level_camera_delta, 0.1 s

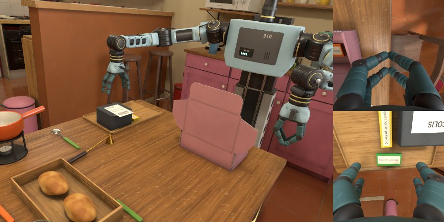R -211 391 1135, 1 100 0, -67 1 -74, 107, tips 19 -61 131, 19 62 131, -19 62 131, -19 -61 131. L 442 370 704, 0 100 0, 78 0 -62, 0, tips 19 6 131, 19 -7 130, -19 -7 130, -19 6 130. Base. Camera 521, 4 39 92, 100 -10 0

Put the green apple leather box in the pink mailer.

R494545502500502501501t500500500i500499500m500500500r500500500 L500500500500500500500t500497499i500504499m500503499r500496499 B500500500
